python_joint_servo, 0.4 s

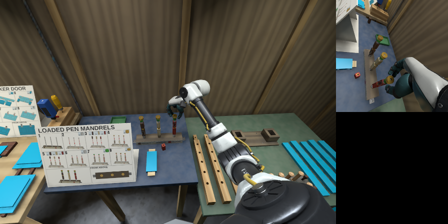R joints 26 36 89 50 -81 -21, 536 -406 1008, 0 0 -100, 92 38 0, 29, tips 14 25 124, 23 69 126, 7 69 125, -10 41 61, -22 40 56. Torso joints 447. Base. Head -33 41. Camera 62 -52 1557, 63 -41 -66, -55 -84 0
arm.servo_j([0.455, 0.626, 1.553, 0.864, -1.410, -0.370])
arm.gripper.move(0.029)
arm.move_thumb(0.014, 0.025, 0.124)
arm.move_index(0.023, 0.069, 0.126)
arm.move_middle(0.007, 0.069, 0.125)
arm.move_ring(-0.010, 0.041, 0.061)
arm.move_little(-0.022, 0.040, 0.056)
torso.move(0.447)
base.move(0.000, 0.000, 0.000)
head.move(-0.579, 0.724)

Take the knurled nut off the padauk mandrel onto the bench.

arm.servo_j([0.410, 0.396, 1.655, 0.130, -1.465, 0.419])
arm.move_index(0.024, 0.068, 0.126)
arm.move_middle(0.007, 0.068, 0.125)
arm.move_ring(-0.010, 0.041, 0.065)
arm.move_little(-0.022, 0.040, 0.058)
head.move(-0.577, 0.724)
